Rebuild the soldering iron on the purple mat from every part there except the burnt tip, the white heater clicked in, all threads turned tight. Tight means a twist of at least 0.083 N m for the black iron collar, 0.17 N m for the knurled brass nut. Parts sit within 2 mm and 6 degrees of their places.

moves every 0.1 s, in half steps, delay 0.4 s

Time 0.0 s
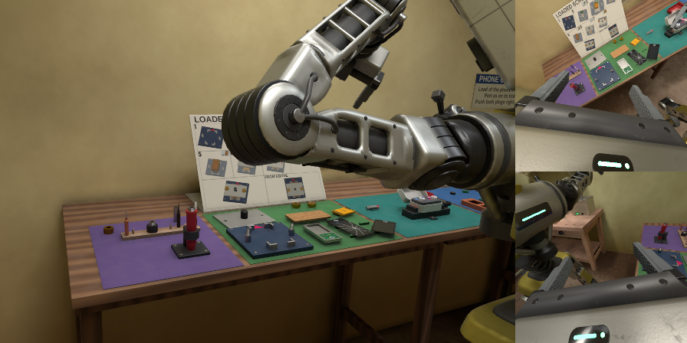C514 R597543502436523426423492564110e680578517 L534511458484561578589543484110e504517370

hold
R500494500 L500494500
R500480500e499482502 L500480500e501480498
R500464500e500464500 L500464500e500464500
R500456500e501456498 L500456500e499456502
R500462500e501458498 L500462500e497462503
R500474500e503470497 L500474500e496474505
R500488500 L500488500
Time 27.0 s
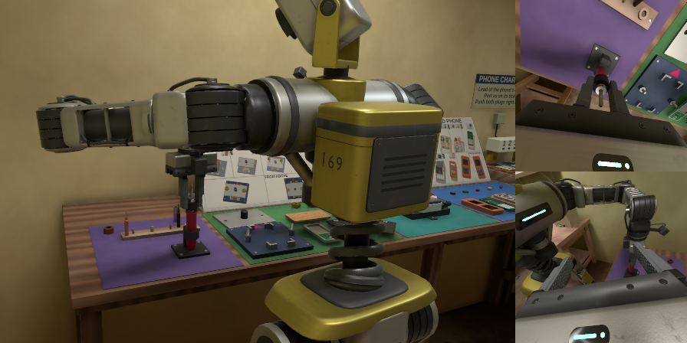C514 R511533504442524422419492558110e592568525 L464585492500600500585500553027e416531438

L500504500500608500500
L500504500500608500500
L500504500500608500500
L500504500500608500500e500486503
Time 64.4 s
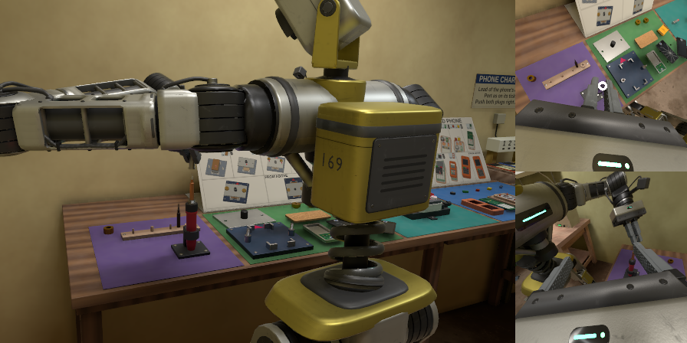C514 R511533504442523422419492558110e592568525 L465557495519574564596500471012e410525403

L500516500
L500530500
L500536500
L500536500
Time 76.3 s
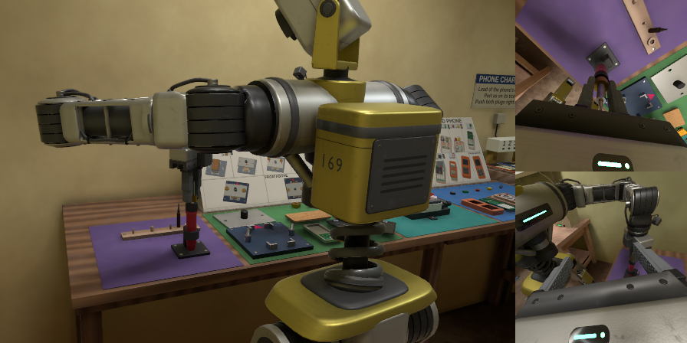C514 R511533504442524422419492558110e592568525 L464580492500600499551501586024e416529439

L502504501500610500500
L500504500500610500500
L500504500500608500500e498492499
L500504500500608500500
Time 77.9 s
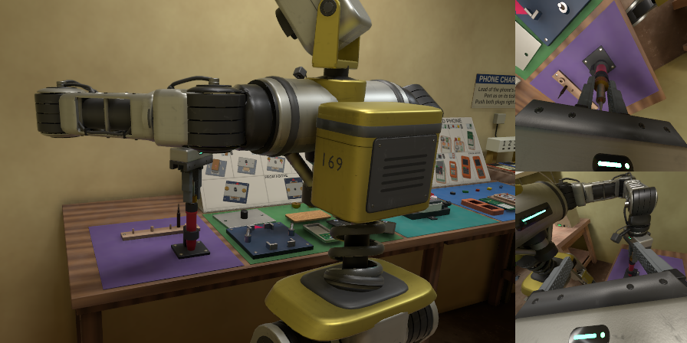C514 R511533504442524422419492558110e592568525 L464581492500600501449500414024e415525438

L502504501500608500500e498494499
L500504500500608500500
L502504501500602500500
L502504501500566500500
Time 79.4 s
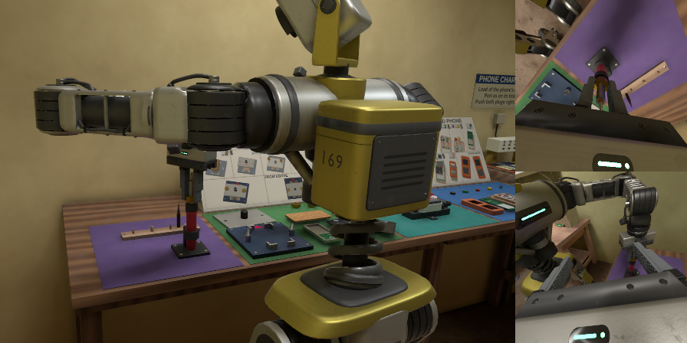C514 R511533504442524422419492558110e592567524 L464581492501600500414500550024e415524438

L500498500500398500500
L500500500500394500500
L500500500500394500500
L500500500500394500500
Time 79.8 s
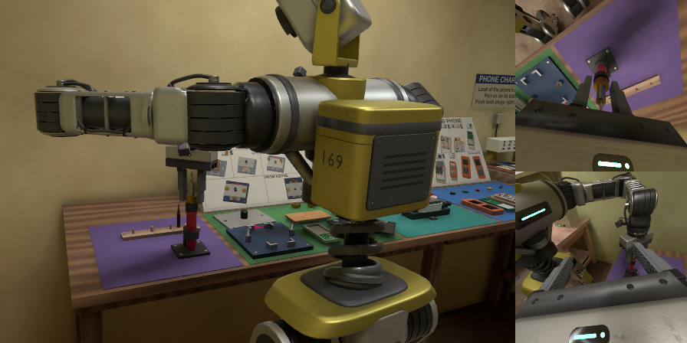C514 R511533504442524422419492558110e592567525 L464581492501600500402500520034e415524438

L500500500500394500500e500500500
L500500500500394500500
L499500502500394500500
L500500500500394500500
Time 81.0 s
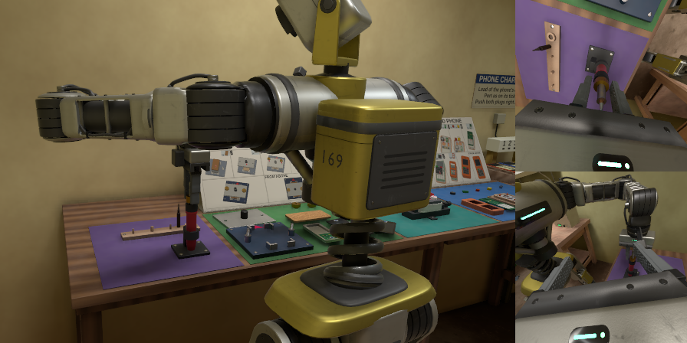C514 R511533504442523422419492558110e592567524 L464581492500600500554500416034e416527439

L500500500502394501500
L500500500502394501500
L500500500501394498500
L500500500501394498500
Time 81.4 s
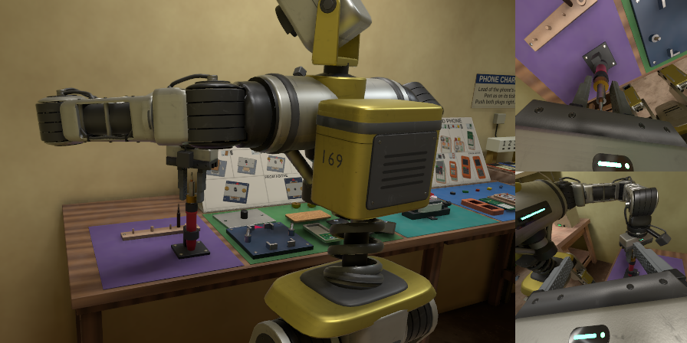C514 R511533504442524422419492558110e592567524 L464581492500600499598500478034e416528439

L500500500500394500500
L500500500500400500500
L500500500500424500500
L500500500500456500466
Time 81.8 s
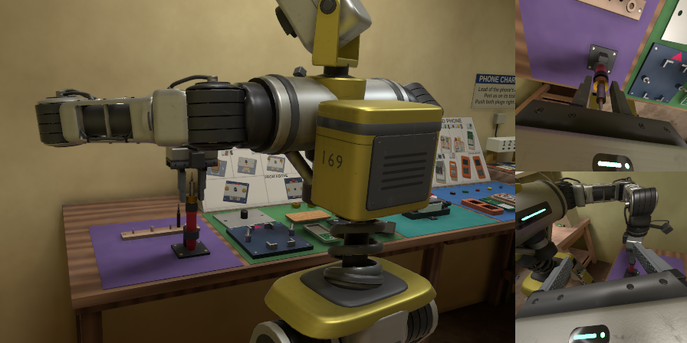C514 R511533504442523422419492558110e592567525 L464581492500600500585500553034e416529438

L500500500500492500500
L500500500500524500500
L500500500500562500500
L500500500500592500500e502488504
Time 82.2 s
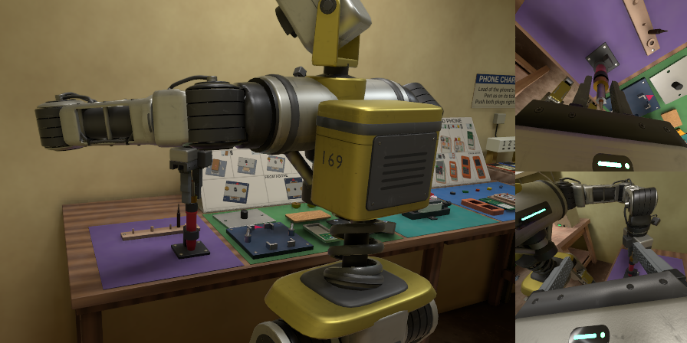C514 R511533504442524422419492558110e592567525 L464581492500600500537500593034e416530438

L500500500499606502500
L500500500500608500500
L500500500500610500500
L500500500499610502500
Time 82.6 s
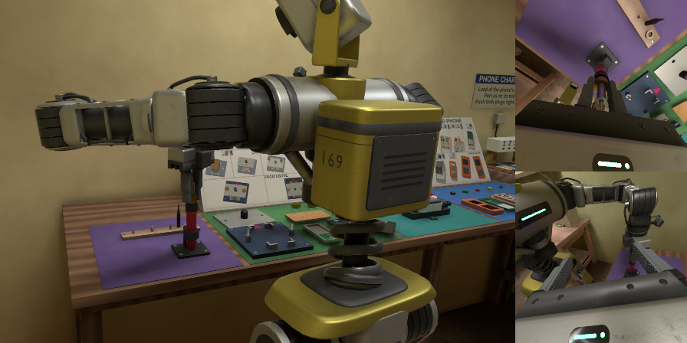C514 R511533504442523422419492558110e592567525 L464581492500600500561500579024e416530438

L500500500499610502500
L500500500500608500500
L500500500500608500500
L500500500500610500500e500486503
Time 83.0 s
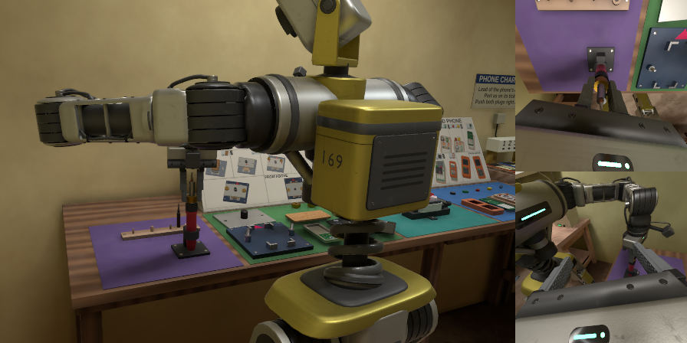C514 R511533504442523422419492558110e592567524 L464581492500600500599500511024e416529438

L500500500500610500500
L500500500502608501500
L500500500502608501500
L499500502500610500500
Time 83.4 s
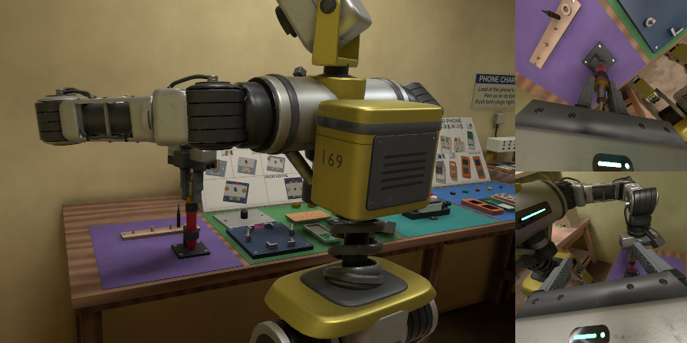C514 R511533504442523422419492558110e592567524 L464581492500600500577500437024e416528438

L499500502500610500500
L499500502500610500500
L500500500502610501500
L500500500500608500500
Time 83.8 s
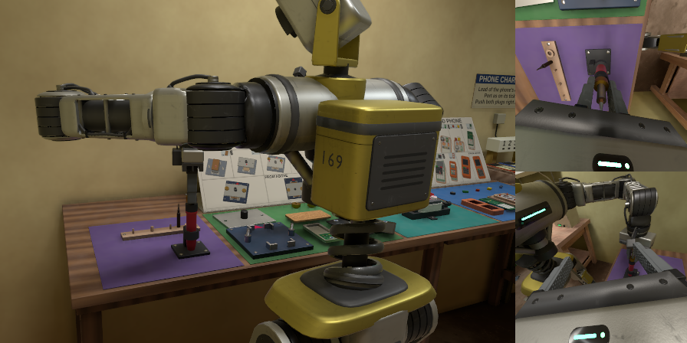C514 R511533504442523422419492558110e592567525 L464581492500600500508500400024e416526438

L499500502500608500500
L500500500500610500500e498492499
L499500502500610500500
L500500500500608500500
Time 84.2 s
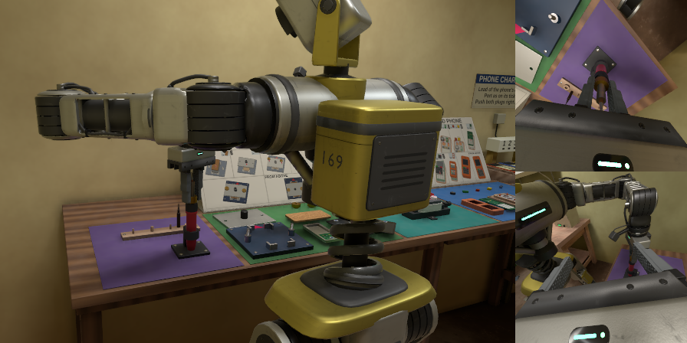C514 R511533504442524422419492558110e592567525 L464581492500600500434500425024e416526439

L500500500500608500500
L502500501500602500500
L502500501500566500500
hold
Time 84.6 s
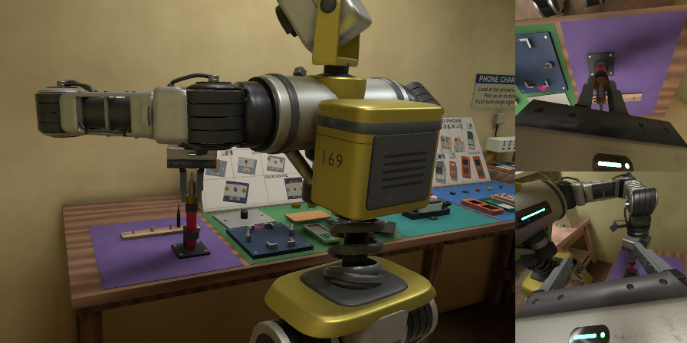C514 R511533504442523422419492558110e592567524 L464581492500600500400500496024e416525439

hold
hold
L500500500500486500510
L500500500500468500509
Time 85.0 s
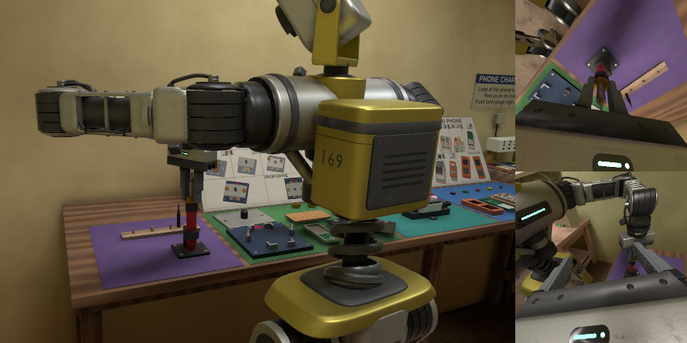C514 R511533504442524422419492558110e592567524 L464581492500600500414500552024e416525439

L500500500500438500500
L500500500500410500500e498498499
L500500500500396500500
L500500500500394500500
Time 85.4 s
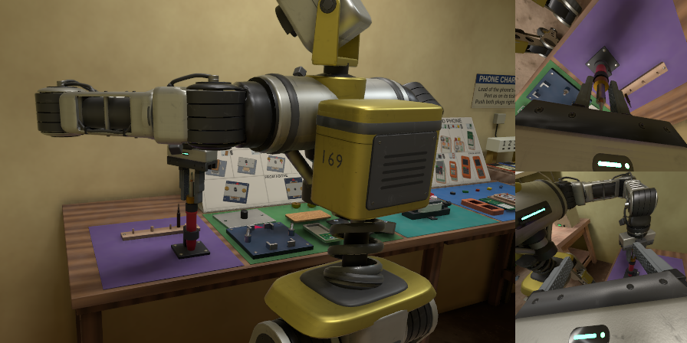C514 R511533504442524422419492558110e592567524 L464581492500600500411500546033e416525439

L500500500500394500500
L500500500501394498500
L500500500501394498500
L500500500500394500500e498498499
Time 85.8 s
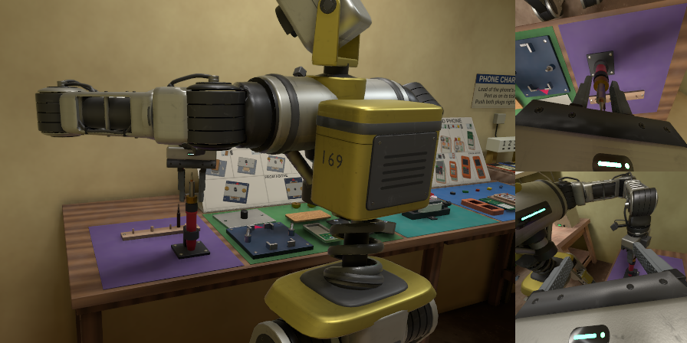C514 R511533504442523422419492558110e592567524 L464581492500600500402500482033e416525439

L500500500500394500500
L500500500500394500500
L500500500500394500500
L500500500500394500500
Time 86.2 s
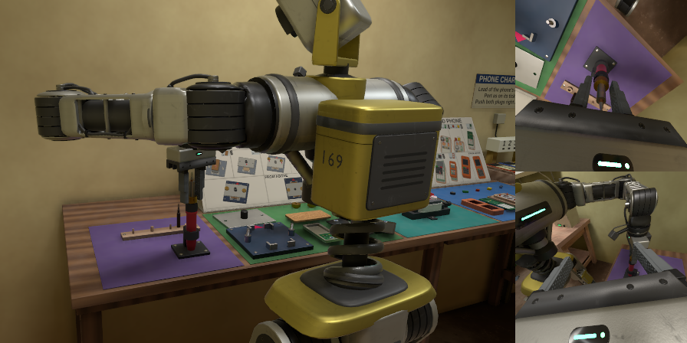C514 R511533504442524422419492558110e592567524 L464581492500600500442500418033e416526438

L500500500500394500500
L500500500500394500500
L500500500500394500500e500500500
L500500500500394500500
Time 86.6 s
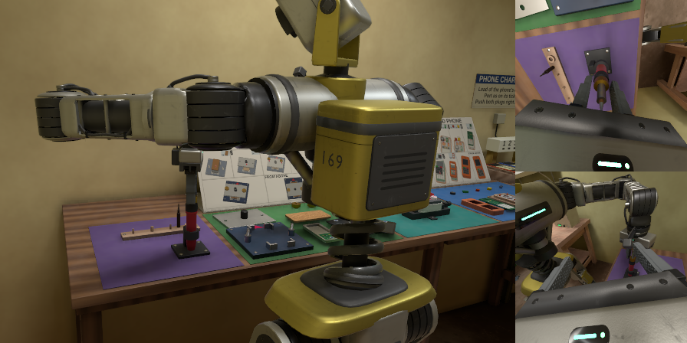C514 R511533504442524422419492558110e592567525 L464581492500600500517500401033e416526439

L500500500500392500500
L500502500500392500500
L500500500500394500500
L500500500500394500500
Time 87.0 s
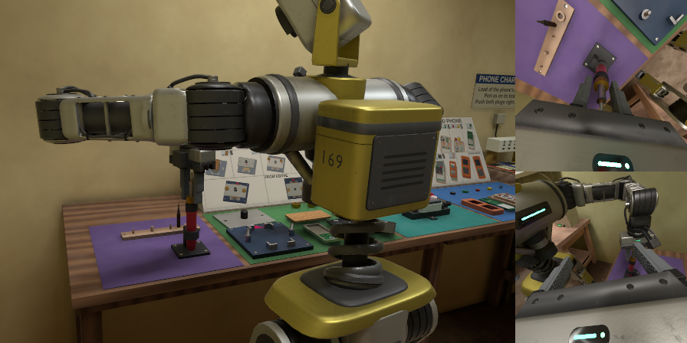C514 R511533504442523422419492558110e592567524 L464581492500600500581500442033e416527439

L500500500500394500500
L500500500500394500500e500500500
L500500500500394500500
L500500500500398500500
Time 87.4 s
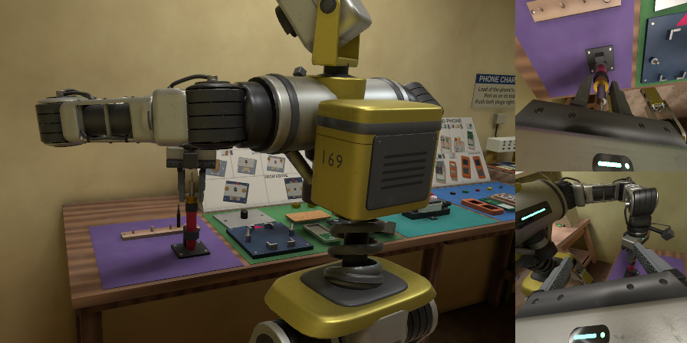C514 R511533504442523422419492558110e592567524 L464581492500600500599500516033e416529439

L500500500500424500500
L500500500500456500467
L500500500500492500500
L500500500500524500500
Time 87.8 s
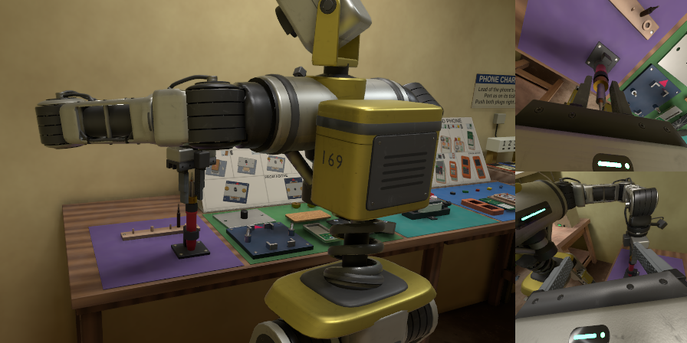C514 R511533504442523422419492558110e592567524 L464581492500600500559500581033e416529438

L500500500500562500500
L500500500500592500500
L500500500500606500500
L500500500500608500500e500488503
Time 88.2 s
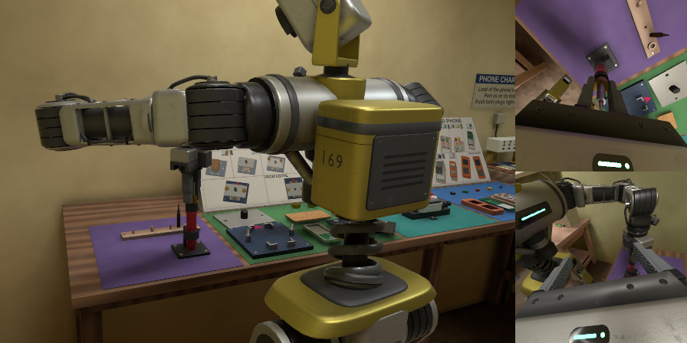C514 R511533504442524422419492558110e592567524 L464581492500600500538500593024e416530438

L500500500502610501500
L500500500502610501500
L500500500500610500500
L500500500500608500500
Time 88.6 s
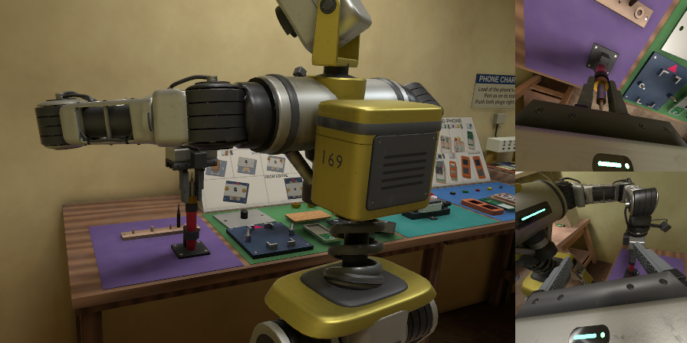C514 R511533504442523422419492558110e592567524 L464581492500600500587500549024e416530438

L500500500500608500500
L500500500500610500500
L500500500500610500500
L500500500500610500500e500488503
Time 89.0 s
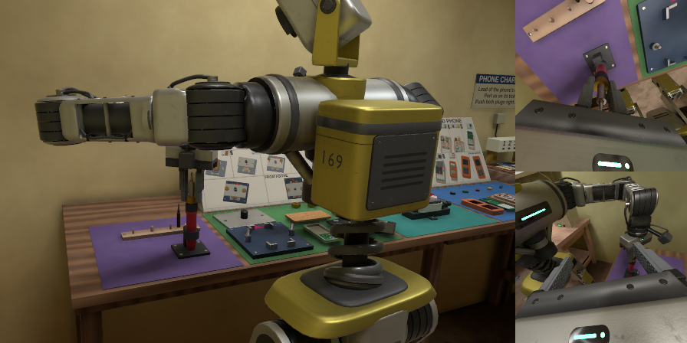C514 R511533504442523422419492558110e592567524 L464581492500600500596500471024e416528438

L500500500500608500500
L499500502500608500500
L499500502500610500500
L499500502502610501500
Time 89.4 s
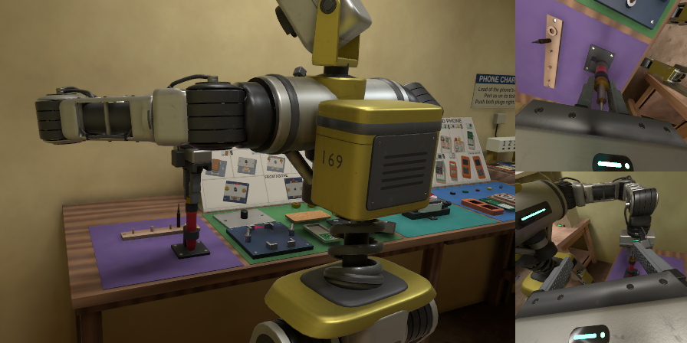C514 R511533504442523422419492558110e592567524 L464581492500600500546500411024e416528438

L499500502500608500500
L499500502500608500500
L499500502500610500500
L499500502500610500500e498492499
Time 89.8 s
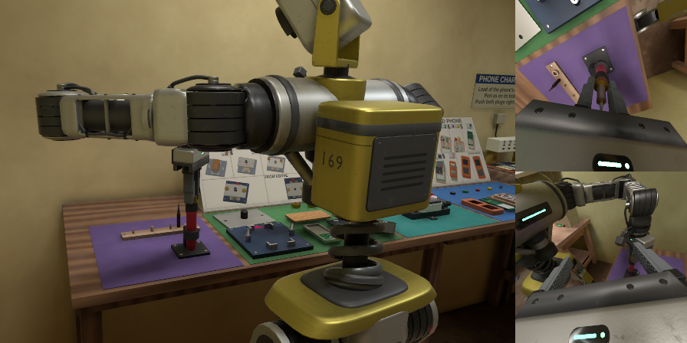C514 R511533504442523422419492558110e592568525 L464581492500600500468500405024e416526439

L499500502500610500500
L500500503500608500500
L500500503500608500500
L500500503501602498500
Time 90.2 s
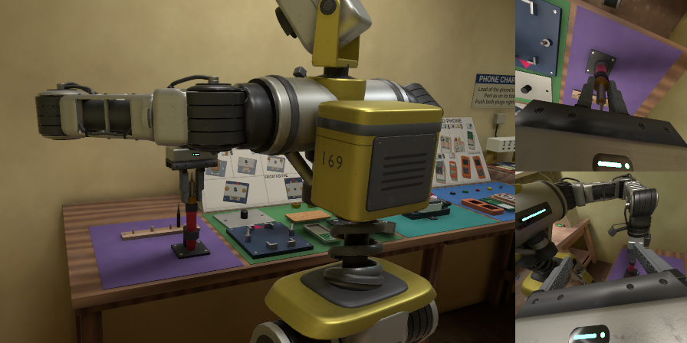C514 R511533504442523422419492558110e592568525 L464581492500600499410500457024e416526439

L502500501500566500500
hold
hold
L502500501501500498500
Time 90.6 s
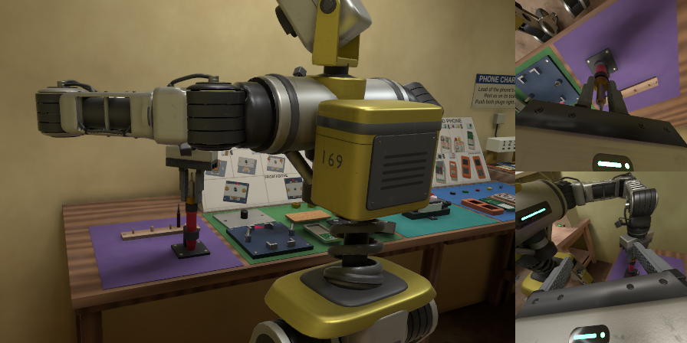C514 R511533504442524422419492558110e592567524 L464581492500600500406500534024e416525439

hold
hold
L502500501500486500510
L502500501500468500509
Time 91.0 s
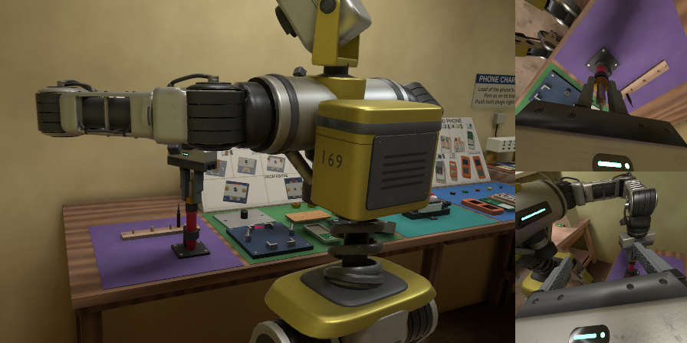C514 R511533504442524422419492558110e592567524 L464581492500600500415500552024e416525439

L500500500500438500500e498496499
L498500499501410498500
L500500500501396498500
L500500500500394500500
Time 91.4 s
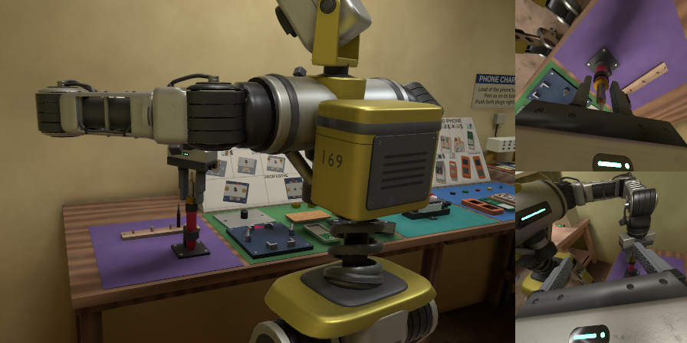C514 R511533504442524422419492558110e592567524 L464581492500600500411500546034e416525439

L500500500500394500500
L500500500500394500500
L500500500500394500500
L500500500500392500500e498496499
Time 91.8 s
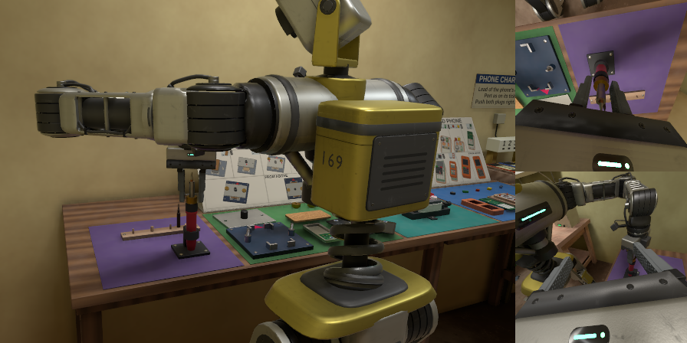C514 R511533504442524422419492558110e592567525 L464581492500600500402500483033e416525438

L500500500500392500500
L500500500500394500500
L500502500501394498500
L500500500501394498500
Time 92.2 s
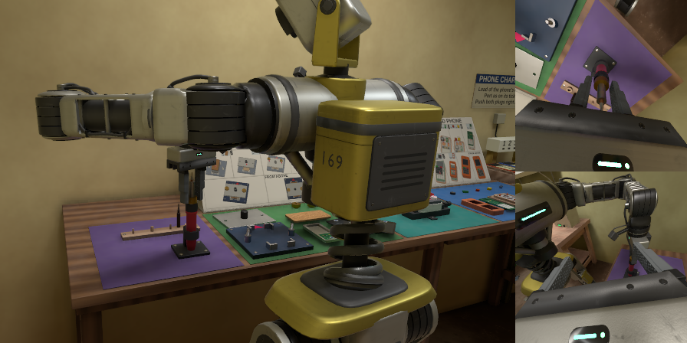C514 R511533504442524422419492558110e592567525 L464581492500600500442500418033e416526439

L500500500500394500500
L500500500500394500500
L500500500500394500500
L500500500500394500500
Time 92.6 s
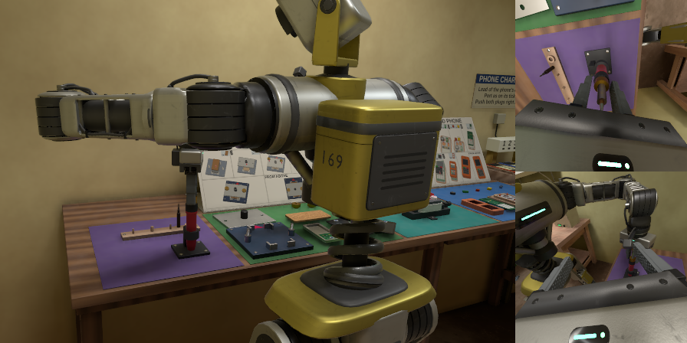C514 R511533504442523422419492558110e592567524 L464581492500600500517500401033e416526439

L500500500500394500500e500500500
L500500500500394500500
L500500500500392500500
L500500500500392500500
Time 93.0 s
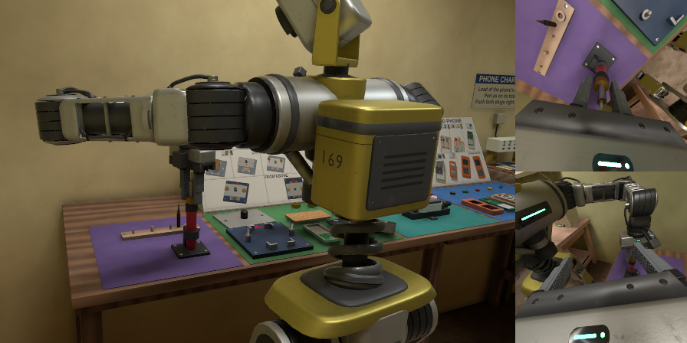C514 R511533504442523422419492558110e592567524 L464581492500600500581500442033e416528438

L500500500500394500500
L500500500500394500500
L500500500500394500500e498498499
L500500500500398500500
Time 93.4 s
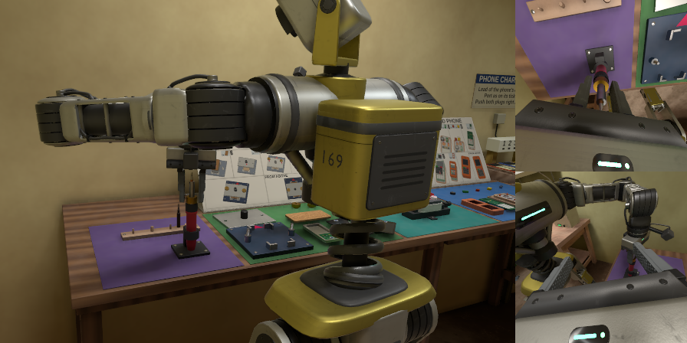C514 R511533504442524422419492558110e592567524 L464581492500600500599500517033e416529438

L500500500500424500500
L500500500500456500467
L500500500500492500500
L500500500500524500500
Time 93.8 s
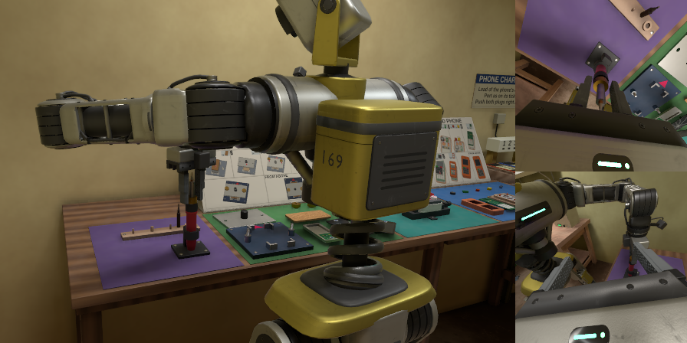C514 R511533504442524422419492558110e592567524 L464581492500600500558500581033e416530438

L500500500500562500500
L500500500500592500500
L500500500500606500500
L500500500500610500500
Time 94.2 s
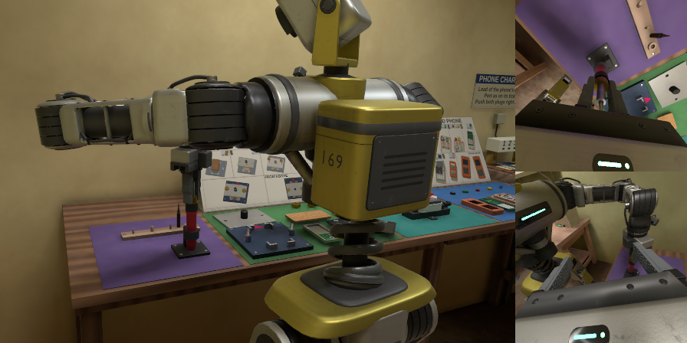C514 R511533504442524422419492558110e592567524 L464581492500600500537500593024e416530438

L500500500500610500500
L500500500500608500500
L500500500500608500500
L500500500500610500500e500486503
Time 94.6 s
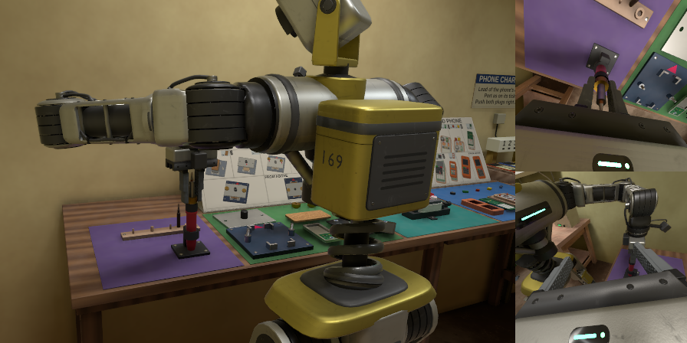C514 R511533504442523422419492558110e592567524 L464581492500600500587500550024e416529438

L500500500500610500500
L500500500500608500500
L500500500500608500500
L500500500500610500500
